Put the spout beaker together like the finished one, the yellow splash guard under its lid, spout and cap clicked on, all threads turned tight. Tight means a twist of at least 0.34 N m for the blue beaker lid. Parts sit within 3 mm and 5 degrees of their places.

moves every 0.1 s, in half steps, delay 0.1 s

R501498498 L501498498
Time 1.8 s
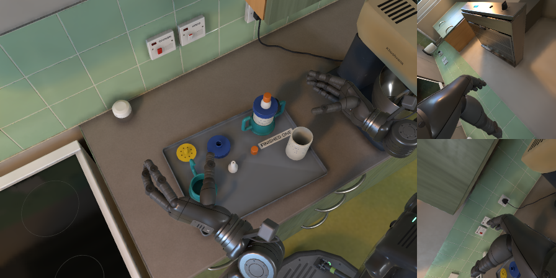C564 R558692375401496510509516598096t515488623i521606624m504606625r487607622l472604602e676695368 L482659318475498597593526525096t515512623i521394624m504394625r487393622l472396602e482728242

R503492497 L503492497e503506518
R504478495e506474490 L505476494502500501500e510510545
R504460495502500501500e507452482 L505460494e518504559
R504446495e508442481 L504448495e527492564
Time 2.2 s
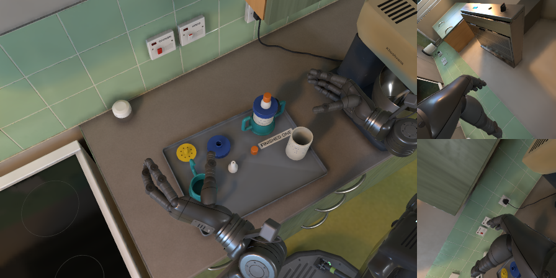C564 R558689375401496510509516598096t515488623i521606624m504606625r487607622l472604602e676693367 L483656317475497597593527525096t515512623i521394624m504394625r487393622l472396602e483729246

R503444497e506442484 L503444497e531484560
R501452498e503444487 L501452498e530480548
R498454499e501446490 L497456500e529480543
R496460499e499450494 L496460499e529482537
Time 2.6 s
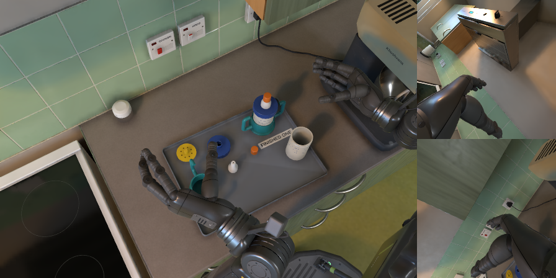C564 R559677375401495510509516598096t515488623i521606624m504606625r487607622l472604602e678678363 L483644317475497597593527525096t515512623i521394624m504394625r487393622l472396602e491724260

R497462500e498450496 L496462502e532482540
R497468500e498452499 L496468502e533486541
R497478500498500499500e496460502 L496480502e537496544
R497492500 L497494500498500499500e529504537
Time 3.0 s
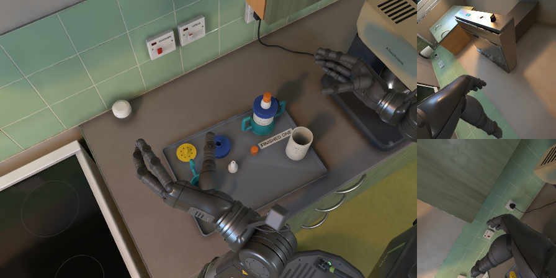C564 R558670375401495510509516598096t515488623i521606624m504606625r487607622l472604602e677668363 L483637317475497597593527525096t515512623i521394624m504394625r487393622l472396602e498722269

L497500500e516506524
R498500499
hold
hold
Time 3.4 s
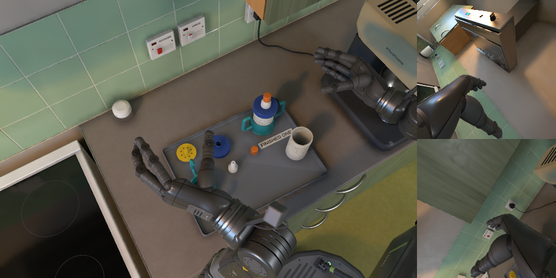C564 R558671376401496510509516598096t515488623i521606624m504606625r487607622l472604602e677668363 L482638318475498597593526525096t515512623i521394624m504394625r487393622l472396602e500722272

B500502500
B500511500
B499525500
B499539500
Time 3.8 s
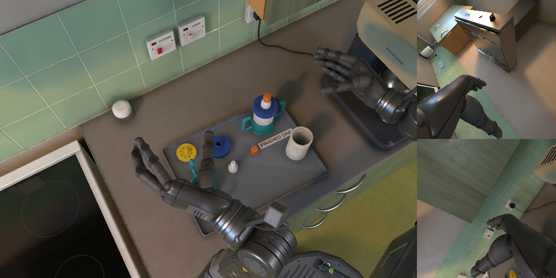C564 R557671374401495510509517598096t515488623i521606624m504606625r487607622l472604602e674667359 L481637316475499597593527525096t515512623i521394624m504394625r487393622l472396602e497722268

B499549500
B499557500
B499560500
B499557500
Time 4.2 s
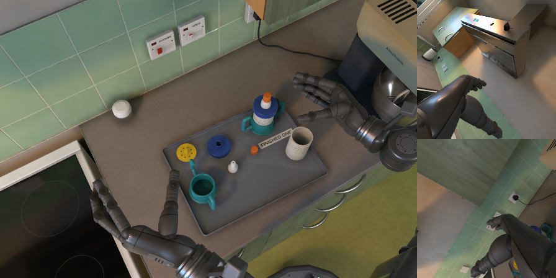C564 R539670353401496510509516598096t515488623i521606624m504606625r487607622l472604602e659667341 L464638294475498597593526525096t515512623i521394624m504394625r487393622l472396602e482723250

B499551500
B499541500
B500529500
B500515500
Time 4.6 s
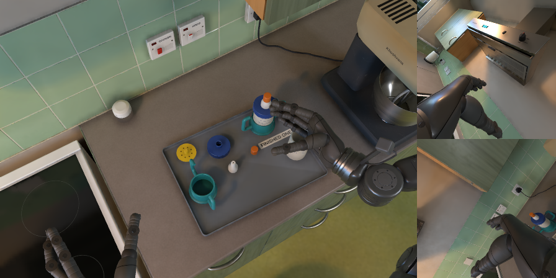C564 R528670338401496510509516598096t515488623i521606624m504606625r487607622l472604602e648668327 L452638280475498597593526525096t515512623i521394624m504394625r487393622l472396602e471722236

hold
hold
hold
hold
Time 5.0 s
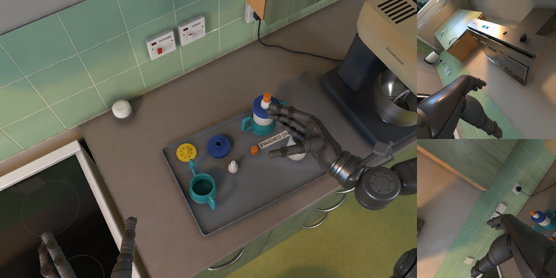C564 R529671340401495510509517598096t515488623i521606624m504606625r487607622l472604602e648668326 L453638282475498597593526525096t515512623i521394624m504394625r487393622l472396602e470722235

hold
hold
hold
hold
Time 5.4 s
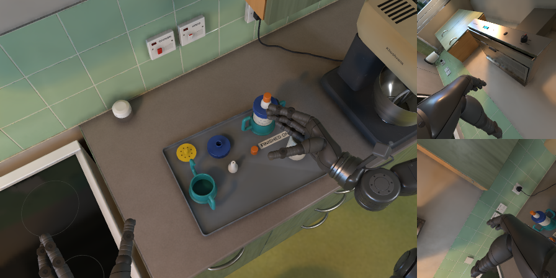C564 R528670338401496510509516598096t515488623i521606624m504606625r487607622l472604602e647668326 L452638280475498597593526525096t515512623i521394624m504394625r487393622l472396602e470722235

hold
hold
hold
R500500497497500500500
R502504501493500502500
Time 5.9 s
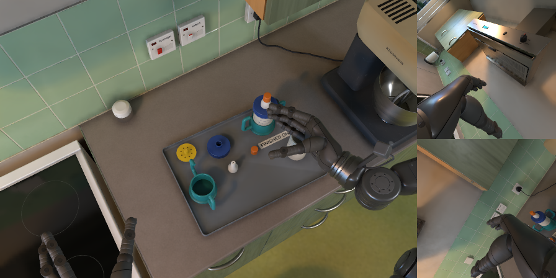C564 R528671339401496510509516598096t515488623i521606624m504606625r487607622l472604602e647668326 L453638281475498597593526525096t515512623i521394624m504394625r487393622l472396602e470722235

R505508504485498503500e508506499
R506514508476498504500e514508499
R508518509468496507500e517514498
R509526511460496511500e520520501
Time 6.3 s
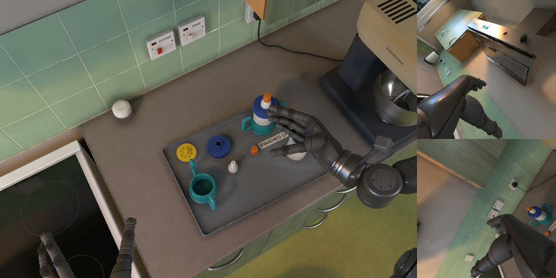C564 R529673340401495510507530595096t515488623i521606624m504606625r487607622l472604602e650670326 L452638281475498597593526525096t515512623i521394624m504394625r487393622l472396602e470722235

R512526510452496514500e524524502
R514528509445494516500e527528502
R513530503436494520500e529532503
R511528499430492525500e527536505
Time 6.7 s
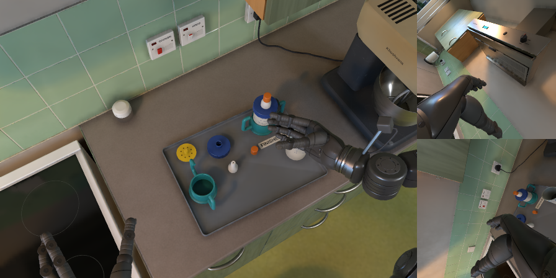C564 R532678343401488509500558581096t515488623i521606624m504606625r487607622l472604602e654674326 L452638281475498597593526525096t515512623i521394624m504394625r487393622l472396602e470722235

R509524495420492530500e529542506
R508518491415490533500e528546507
R505510488408490538500e525550508
R503500487402488543500e522554511
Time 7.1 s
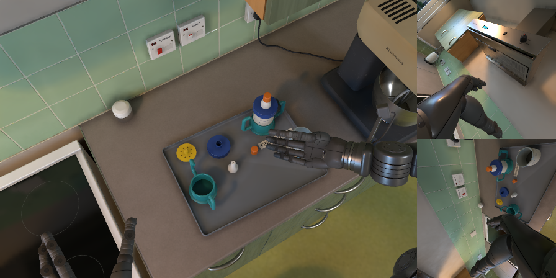C564 R534683342406471516476593529096t515488623i521606624m504606625r487607622l472604602e661685328 L453638281475498597593526525096t515512623i521394624m504394625r487393622l472396602e470722235

R503490487396488546500e518558513
R503478490392486548500e513562516
R503472497388484550500e506564518
R502466507385484550500e500566521
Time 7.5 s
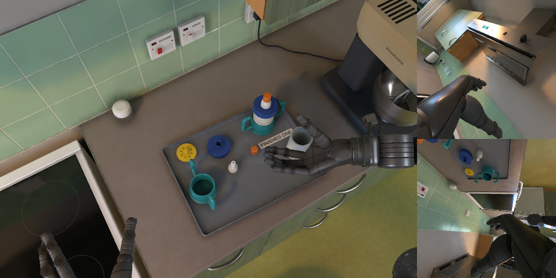C564 R536681341414460533450579465096t515488623i521606624m504606625r487607622l472604602e664695330 L453638281475498597593526525096t515512623i521394624m504394625r487393622l472396602e470722235

R502464517381484549500
R501468527379484548500
R498474537377484548500
R494484545376482545500
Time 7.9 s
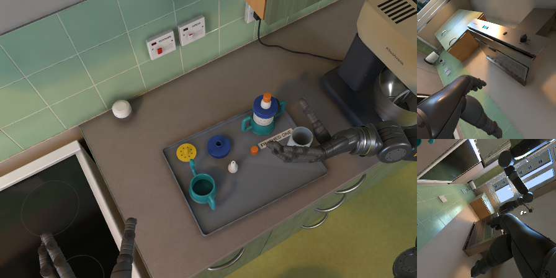C564 R537674347423473558442491419096t515488623i521606624m504606625r487607622l472604602e661710336 L453638281475498597593526525096t515512623i521394624m504394625r487393622l472396602e470722235

R488498552377482541500
R481510554380484538500e460554532
R470528551383486530500e460538529
R461542543386486524500e454528527
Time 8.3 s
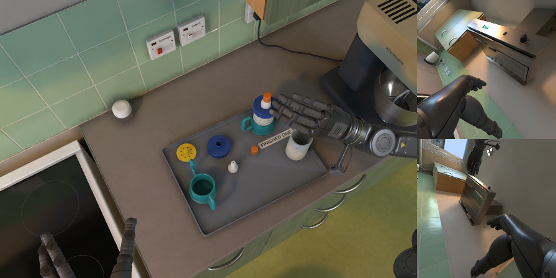C564 R534676359419505559464416458096t515488623i521606624m504606625r487607622l472604602e654721342 L453637281475498597593526525096t515512623i521394624m504394625r487393622l472396602e470722235

R453556534391488518500e451528527
R450566523393490512500e448520525
R445574509402490504500e452516523
R444578495409492500500e451510521
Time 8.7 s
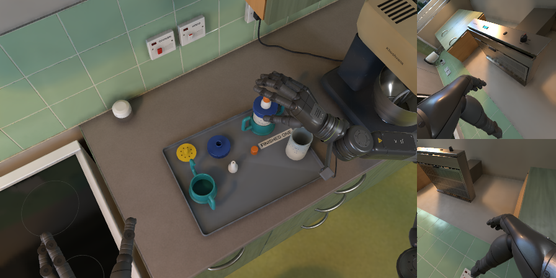C564 R525688365413531538476405522096t515488623i521606624m504606625r487607622l472604602e646725346 L452638281475498597593526525096t515512623i521394624m504394625r487393622l472396602e470722235

R447582482414496493500e452506520
R453580472424498488500e455502517
R459574465432498485500e459498515
R464572459439498483500e456496512
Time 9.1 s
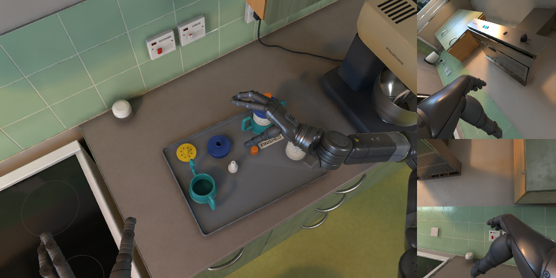C564 R513707361413549509472438573096t515488623i521606624m504606625r487607622l472604602e635726351 L452638281475498597593526525096t515512623i521394624m504394625r487393622l472396602e470722235

R471564457447500482500e460494511
R478556458456502481500e461492509
R485548459463502482500e468490507
R491540464470502483500e472492505
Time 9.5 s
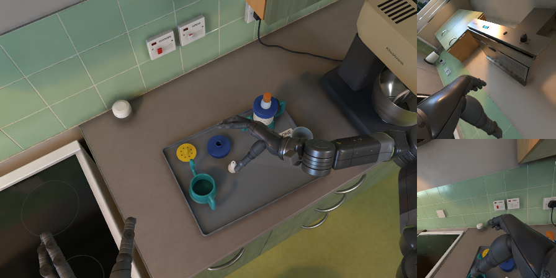C564 R507723351421560484466480592096t515488623i521606624m504606625r487607622l472604602e625725353 L452638281475498597593526525096t515512623i521394624m504394625r487393622l472396602e470722235

R494532469476500485500e483492504
R496524476483500489500e485494503
R498514483489500491500e490496502
R499508489
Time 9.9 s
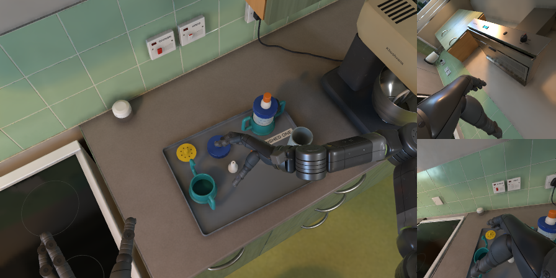C564 R506730345427564475466498594096t515488623i521606624m504606625r487607622l472604602e622724354 L452638281475498597593526525096t515512623i521394624m504394625r487393622l472396602e470722235

R499500494498500499500
hold
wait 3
R499496494
R499494494
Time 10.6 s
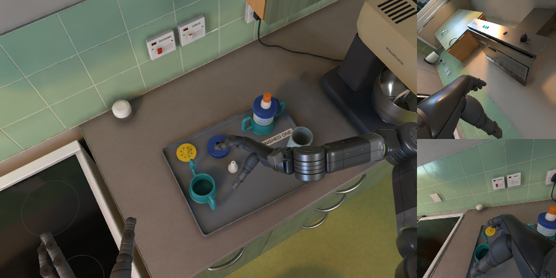C564 R506731345428564474466500594096t515488623i521606624m504606625r487607622l472604602e621724354 L452638281475498597593526525096t515512623i521394624m504394625r487393622l472396602e470722235

hold
R501496496
hold
hold
Rm500497500
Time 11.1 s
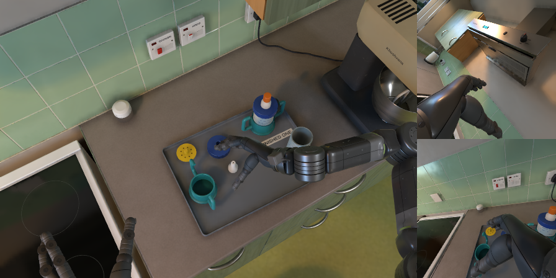C564 R506730344428564474466500594096t515488623i521606624m504606625r487607622l472604602e621724354 L452638281475498597593526525096t515512623i521394624m504394625r487393622l472396602e470722235

Ri498500500m500480498r500487501l500497502
Ri496500500m500453483r500460494l502476507
Ri495500500m502444459r502439468l506444494
Rm503461454r503450451l507439465
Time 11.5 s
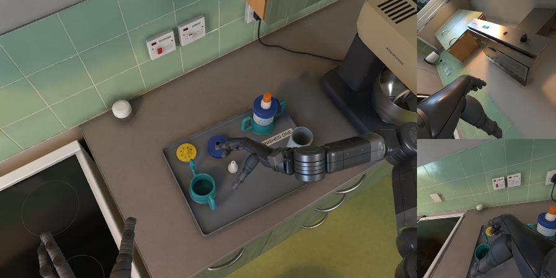C564 R506730344428564474466500594085t515488623i518605624m504570616r487577620l473588608e621724354 L452638281475498597593526525096t515512623i521394624m504394625r487393622l472396602e470722235

Ri498500500m502485468r502476453l504463454
Rr501496474l501491465
Rm500500496r500500491l500500488
Rl501500498
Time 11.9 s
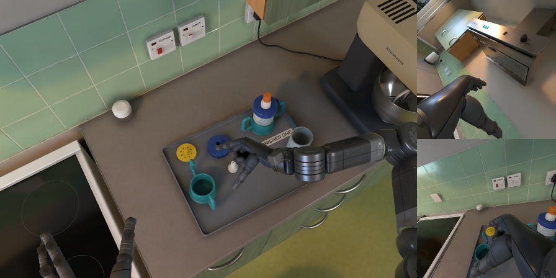C564 R506730344428564474466500594072t515488623i516605624m506544575r490540567l478538563e621724354 L452638281475498597593526525096t515512623i521394624m504394625r487393622l472396602e470722235

Rm500500499r500500499l501500498
Rl500501497 Li501500500r500513502l500503502
Li502500500m501500500r501546492l502524507
Li502500500m502500500r502561468l506556494
Lr502549450l507561465
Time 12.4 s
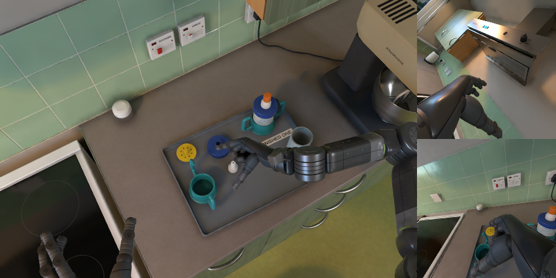C564 R506730344428564474466500594072t515488623i515606624m506544574r490540566l478539560e621724354 L452638281475498597593526525096t515512623i522395624m504394625r488426620l473412608e470722235

Rl501500500 Lr502521458l504537454
Ll501509465
Ll500500488
Rt500501500i500499500 Lt500499500i501503501m500501500r500499494l501499495
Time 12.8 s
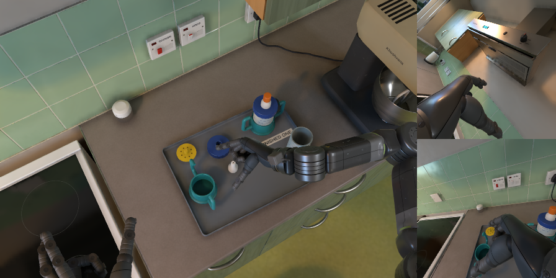C564 R506730344428564474466500594072t515488623i515606624m506544574r490540566l479539560e621724354 L452638281475498597593526525096t515512623i523394624m506394625r490460571l478462563e470722235

R518498507501502496500t500506502i500494502 L509514502498502499500t500495501i500507501m500505500e492510488
R540496521502504494500t500510502i500490502 L519538508497506497500i500507501e482522469
R564494533503504490500t500521504i500479504m500500498r500500499l500500499 L531562516494510498500t500494501m500505500r500500499e474534453
R580494541503506487500t500503500i500498500m500499500r500500501l500500499 L540578523493514496500t500496501m500501500e475540448
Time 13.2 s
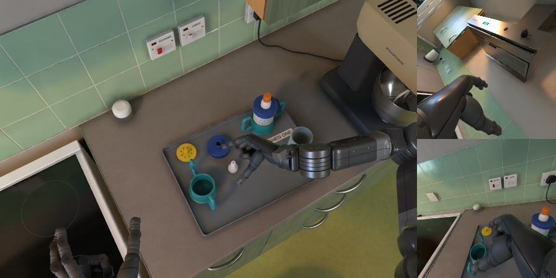C564 R511730348429567476468500595060t515495625i516597626m506544574r490540566l479539560e625723354 L455643283477500597594525522093t515508624i523402626m506398625r490459566l479461560e468724232

R589496546504506485500t500501500i500499500m500500501r500500501 L545588527493516496500t500489502i500504501m500504501r500500498l500500498e492556470
R592496549504506485500t501521500i501479500m500500499r500500498l500500499 L544592529492516494500t500499500i501500500m500502500r500501500l500500499e509568492
R594496550504506485500t500497499i500502499m500501500r500500499l500500501 L545590530492516494500i500499500l500500501e517570498
R592496549504508485500t500506500i500495500m500500499l501500500 L547588528493516496500r500500501l500500501
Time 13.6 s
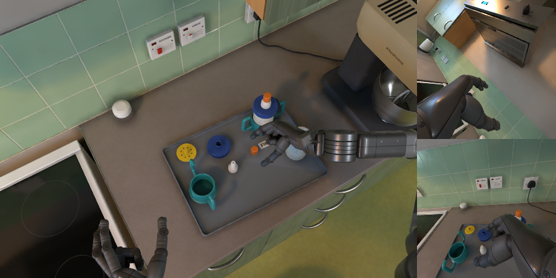C564 R530730358436574481472501596037t516511627i516581628m506544573r490540565l479539559e641719349 L465662289488506599597523510084t515501625i524403626m506402626r490460565l479461559e466736226

R592498549503508484500t499485498i499516498m500500501r500500501l500500501 L545592527493518496500
R591502547503506484500t500501500i500499500 L542592527491516495500t500501500
R590512549506506484500t501517499i501484499m500500498r500501498l500501498 L544592529491516495500e526566488
R585522548506508484500t502530498i502470498m500500497r500500497 L544588529491516495500e519556477
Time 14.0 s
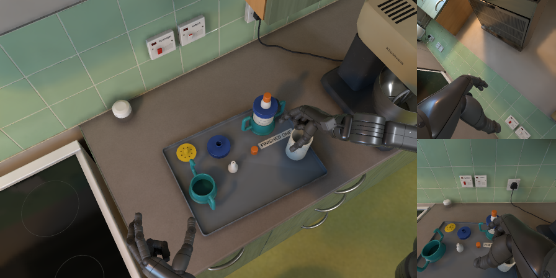C564 R550731369443581486477501597047t515504626i515589627m506544574r490540566l478539559e656716340 L475682296500512599598520498088t515504624i523402626m506402625r490460566l479461560e471751224

R578540541504508485500t500490498i500511498m500500499r500500499l501500500 L544590529491516495500e517554470
R564554535504506485500t499479499i499522499m500500502r500500502l500500501 L541588529494516495500e523554472
R540562523503504487500m500500503r500500502 L541590529494516495500e532558474
R515560513502504491500r500500502l500500501 L542592530491516495500e533556476
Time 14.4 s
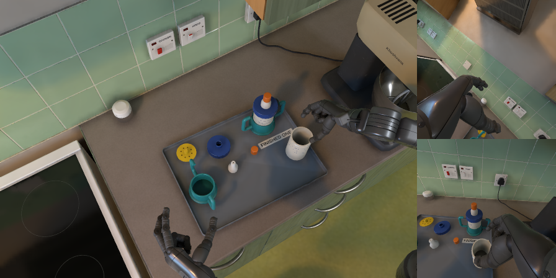C564 R566741378452587491482500598049t515503625i515592626m506544573r490540565l479540559e666714332 L485702302512517598598516485088t515505625i523402626m506402625r490460566l479461560e476763219

R500540503 L542590530491516495500e535550474
R496518499 L542592530491516495500e535548474
L542592530493516496500e536544473
L542592530493514496500e535540474
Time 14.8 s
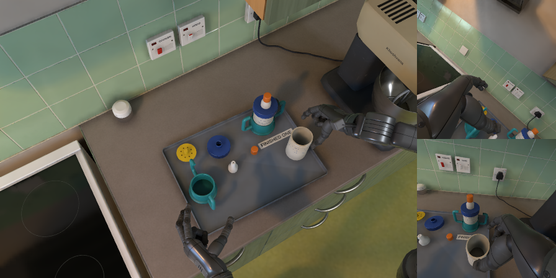C564 R567749379454588492483500599056t515498624i515595625m506544574r490540566l479539559e668714331 L495722309524522595596512473088t515505625i523402626m506402625r490460566l479461560e483774213

L542592530491514495500e533534476
L544592532492516494500e532532477
L544590532492516494500e529528480
L544592532491516495500e530524483
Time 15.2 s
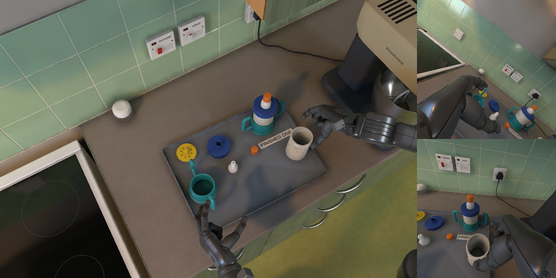C564 R567749379454588492483500599056t515498624i515595625m506544574r490540566l479539559e667714331 L506744317536527589592506461088t515505625i523402626m506402625r490460566l479461560e492784207

R498496499 L542588530493516496500e519516487
L540586531493514496500e511510491
L534572531494512495500e512508505
L531552534495508496500e518506515
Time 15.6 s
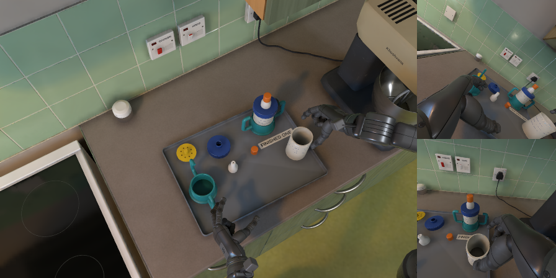C564 R567748379454588492483500599056t515498624i515595625m506544574r490540566l479539559e667714331 L515762323546530584588501452088t515505625i523402626m506402625r490460566l479461560e496787205

L521530525
L508510509500502500500
hold
L497498497
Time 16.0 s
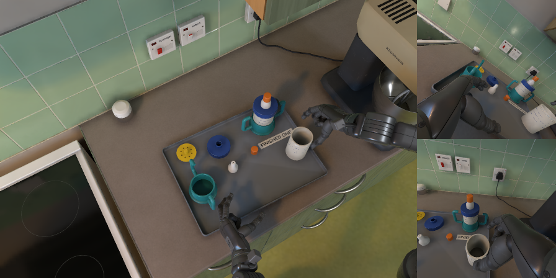C564 R567748379454588492483500599056t515498624i515595625m506544574r490540566l479539559e667714331 L518766327548531582586500450088t515505625i523402626m506402625r490460566l479461560e498787207

hold
hold
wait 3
L497496497
R497498500
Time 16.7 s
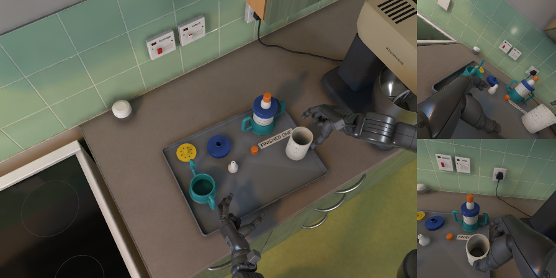C564 R567748379454588492483500599056t515498624i515595625m506544574r490540566l479539559e667714331 L518766327548531582586500450088t515505625i523402626m506402625r490460566l479461560e497787207

L497498497
hold
hold
R490522497
R482542493t500503500i500497500
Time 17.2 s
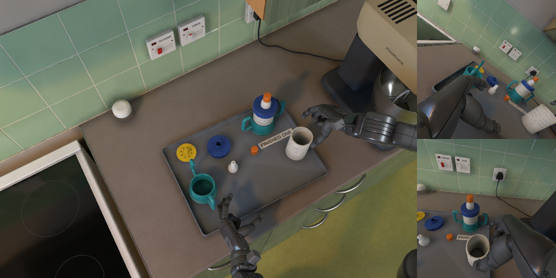C564 R567749379454588492483500599056t515498624i515595625m506544574r490540566l479539559e667714331 L518766327548531582586500450088t515505625i523402626m506402625r490460566l479461560e497787206

R480544493t500505500i500495500
R485534496i500495500
R491518498t500504500i500495500
R497506497t500504500i500495500
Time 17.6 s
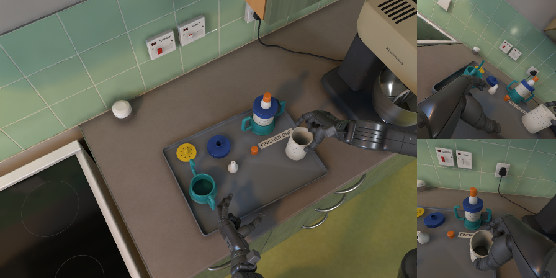C564 R564757379454588492483500599049t515503624i515590625m506544574r490540566l479539559e665715333 L518766327548531582586500450088t515505625i523402626m506402625r490460566l479461560e497787206

Rt500504500i500495500
Rt500504500i500495500
Rt500504500i500495500
Rt500499500i499500500
